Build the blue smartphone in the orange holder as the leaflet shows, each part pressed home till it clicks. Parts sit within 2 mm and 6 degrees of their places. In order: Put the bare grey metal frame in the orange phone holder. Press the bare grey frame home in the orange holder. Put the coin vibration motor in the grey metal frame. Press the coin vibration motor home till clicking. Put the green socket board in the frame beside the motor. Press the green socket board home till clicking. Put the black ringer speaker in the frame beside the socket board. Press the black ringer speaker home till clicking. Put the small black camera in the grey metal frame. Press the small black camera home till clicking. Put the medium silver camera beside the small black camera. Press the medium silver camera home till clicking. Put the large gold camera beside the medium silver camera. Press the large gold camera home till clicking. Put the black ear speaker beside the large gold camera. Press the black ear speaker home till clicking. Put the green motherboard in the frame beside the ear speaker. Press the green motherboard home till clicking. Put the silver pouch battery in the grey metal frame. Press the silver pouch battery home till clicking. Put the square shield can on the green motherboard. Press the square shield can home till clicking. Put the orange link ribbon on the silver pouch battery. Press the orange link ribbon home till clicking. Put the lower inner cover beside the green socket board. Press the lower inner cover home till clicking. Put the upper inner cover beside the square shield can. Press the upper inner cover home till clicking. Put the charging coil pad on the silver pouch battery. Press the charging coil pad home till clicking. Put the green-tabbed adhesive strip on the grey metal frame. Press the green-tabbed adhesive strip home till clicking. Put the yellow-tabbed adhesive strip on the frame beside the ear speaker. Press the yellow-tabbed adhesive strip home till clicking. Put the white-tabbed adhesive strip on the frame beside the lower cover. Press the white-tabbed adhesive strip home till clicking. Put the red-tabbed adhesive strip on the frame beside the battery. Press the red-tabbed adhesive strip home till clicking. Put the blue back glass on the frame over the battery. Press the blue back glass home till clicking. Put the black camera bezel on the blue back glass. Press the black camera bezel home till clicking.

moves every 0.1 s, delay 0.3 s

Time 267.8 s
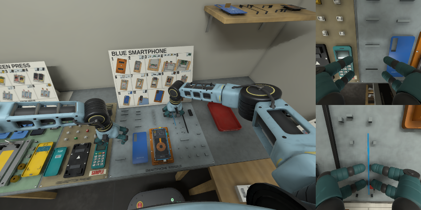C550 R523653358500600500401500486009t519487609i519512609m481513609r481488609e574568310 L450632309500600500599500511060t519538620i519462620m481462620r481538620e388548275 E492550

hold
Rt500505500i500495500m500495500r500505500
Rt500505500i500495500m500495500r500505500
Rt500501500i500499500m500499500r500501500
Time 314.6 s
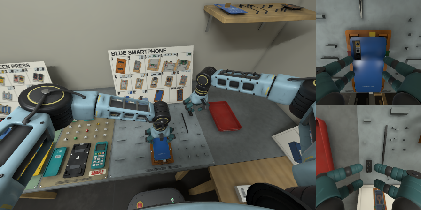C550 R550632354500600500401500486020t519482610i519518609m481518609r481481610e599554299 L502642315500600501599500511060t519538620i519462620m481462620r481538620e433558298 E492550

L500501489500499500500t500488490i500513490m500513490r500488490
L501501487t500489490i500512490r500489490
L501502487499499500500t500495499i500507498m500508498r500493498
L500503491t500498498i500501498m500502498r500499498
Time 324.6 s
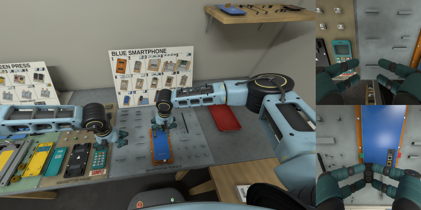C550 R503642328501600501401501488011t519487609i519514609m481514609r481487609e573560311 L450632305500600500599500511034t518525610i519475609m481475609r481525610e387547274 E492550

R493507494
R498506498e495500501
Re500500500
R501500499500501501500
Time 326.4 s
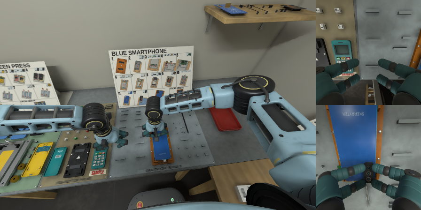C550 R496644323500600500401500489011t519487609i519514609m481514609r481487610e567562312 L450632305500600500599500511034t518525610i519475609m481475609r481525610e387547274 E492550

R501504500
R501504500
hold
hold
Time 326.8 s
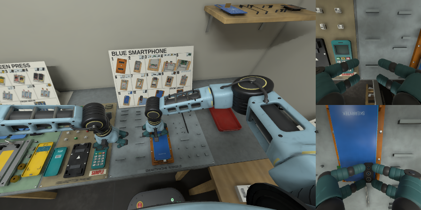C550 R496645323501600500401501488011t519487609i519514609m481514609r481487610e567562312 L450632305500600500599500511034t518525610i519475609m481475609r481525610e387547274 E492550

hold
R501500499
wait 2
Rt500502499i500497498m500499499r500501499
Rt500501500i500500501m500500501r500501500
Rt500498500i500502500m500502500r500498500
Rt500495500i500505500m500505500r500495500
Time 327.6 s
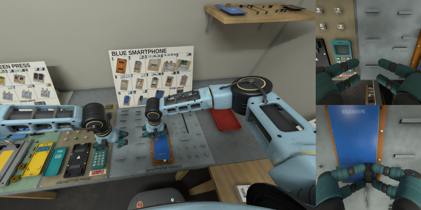C550 R496646323501600500401501487011t519487609i519514609m481514609r481487610e566563312 L450632305500600500599500511034t518525610i519475609m481475609r481525610e387547274 E492550

hold
Rt500496500i500503500r500495500
hold
hold
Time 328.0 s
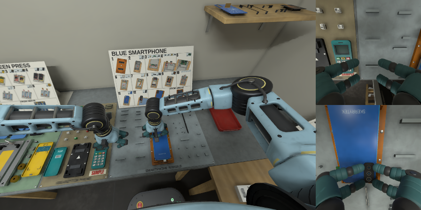C550 R496646323501600500401501487018t519484609i519518609m481517610r481484610e566563312 L450632305500600500599500511034t518525610i519475609m481475609r481525610e387547274 E492550

hold
R500498499r500500499
R500496499
R500494499
R501494500
R501495500
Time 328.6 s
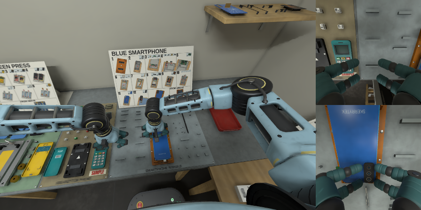C550 R496646323501600500401501487021t519482609i519518609m481519610r481481609e566563312 L450632305500600500599500511034t518525610i519475609m481475609r481525610e387547274 E492550

hold
hold
hold
R505500499501500498500
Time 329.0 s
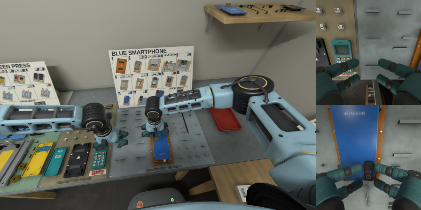C550 R496644323501600500401501487021t519482609i519518609m481519610r481481609e567562312 L450632305500600500599500511034t518525610i519475609m481475609r481525610e387547274 E492550

R509500500501501496500
R511500500501501495500
R511500501500501495500
R507502500
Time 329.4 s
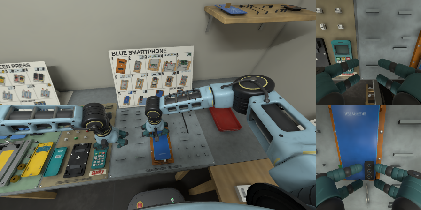C550 R497644323502600501401503488021t519482609i519518609m481519610r481481609e567562312 L450632305500600500599500511034t518525610i519475609m481475609r481525610e387547274 E492550

R504504500500500498500
R502507499
R501509499
R501509499e497503500
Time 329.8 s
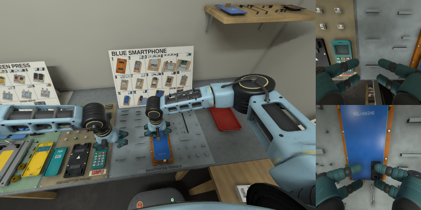C550 R500645324507600500401507488021t519482609i519518609m481519610r481481609e567562312 L450632305500600500599500511034t518525610i519475609m481475609r481525610e387547274 E492550

R502511499e497503500
hold
Ri500502503 L501500501
Ri500503505m500503505
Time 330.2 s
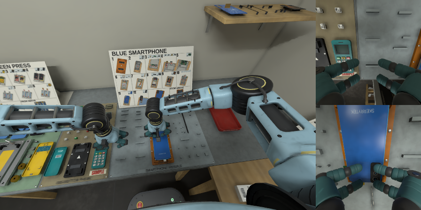C550 R500646324507600501401507488019t519482609i519517607m481517607r481481609e566562313 L450632305500600500599500511034t518525610i519475609m481475609r481525610e388547274 E492550

R504506499i500504505
R504497499i500504506m500504506
R504488498i500505507
R504485490m500504506
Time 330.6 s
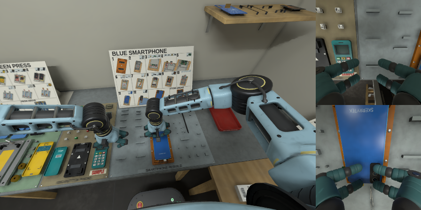C550 R500647324506600501401506488019t519482609i519516606m481516606r481481609e566562313 L451632305500600500599500511034t518525610i519475609m481475609r481525610e388547275 E492550

R503485480i500502502m500501502
R504488472i500499498m500499499
R503492471i500498497m500498497
R503495480
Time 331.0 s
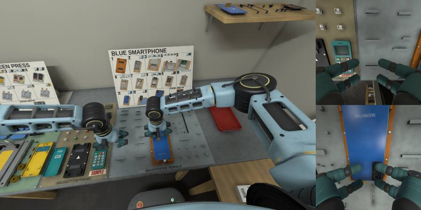C550 R501642321507600501401507488023t519482609i519521612m481521612r481481609e568560312 L450632305500600500599500511034t518525610i519475609m481475609r481525610e387547273 E492550

R502498489
hold
hold
hold
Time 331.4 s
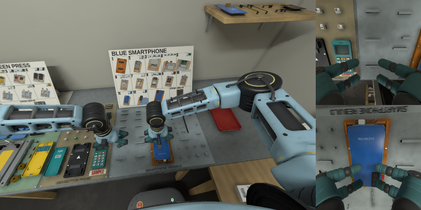C550 R501640314507600501401507488021t519482609i519519609m481519609r481481609e569559312 L450632305500600500599500511034t518525610i519475609m481475609r481525610e387547274 E492550

R502493499t500491503i500509503m500509503r500491503
R506486500e505489500
R520480501500500501500t500492502
R537477502500500502500
R554478502500500502500
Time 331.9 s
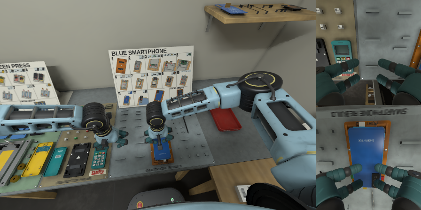C550 R502639313507600501401507488029t519477611i519522611m481522610r481478610e570558312 L450632305500600500599500511034t518525610i519475609m481475609r481525610e387547274 E492550

R564479502500500503500
R568481502
R567481503499500502500e564490457
R561483502499500502500e555492455
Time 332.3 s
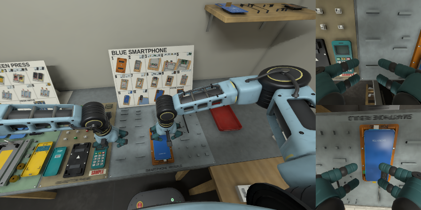C550 R514631314505600501401505488039t519472612i519527612m481527612r481473612e588552306 L450631305500600500599500511034t518525610i519475609m481475609r481525610e387547273 E492550

R552486502
R539490501499500501500
R527493500
R514496500
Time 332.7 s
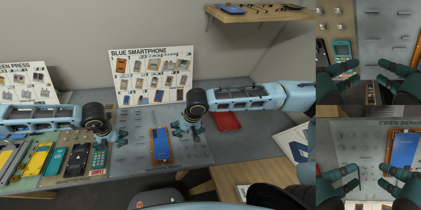C550 R536626315501600501401501488039t519472612i519528612m481527612r481473612e608550291 L450632305500600500599500511034t518525610i519475609m481475609r481525610e387547274 E492550

R506498500
hold
hold
hold
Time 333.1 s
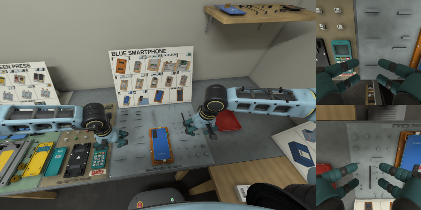C550 R545624316500600500401500488039t519472612i519528612m481527612r481473612e613551285 L450633305500600500599500511034t518525610i519475609m481475609r481525610e387547274 E492550

hold
hold
hold
hold
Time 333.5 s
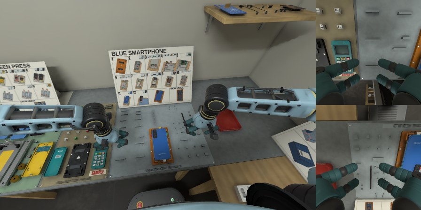C550 R545624316500600500401500488039t519472612i519528612m481527612r481473612e613551285 L450633305500600500599500511034t518525610i519475609m481475609r481525610e387547274 E492550

hold
hold
hold
hold
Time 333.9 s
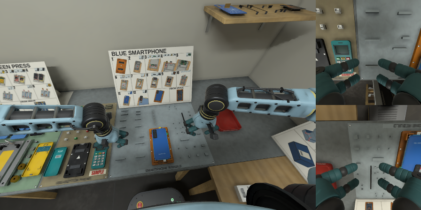C550 R545624316500600500401500488039t519472612i519528612m481527612r481473612e613551285 L450633305500600500599500511034t518525610i519475609m481475609r481525610e387547274 E492550

hold
hold
hold
hold
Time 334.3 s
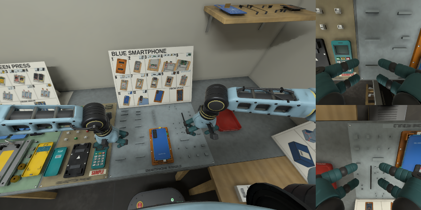C550 R545624316500600500401500488039t519472612i519528612m481527612r481473612e613551285 L450633305500600500599500511034t518525610i519475609m481475609r481525610e387547274 E492550

done
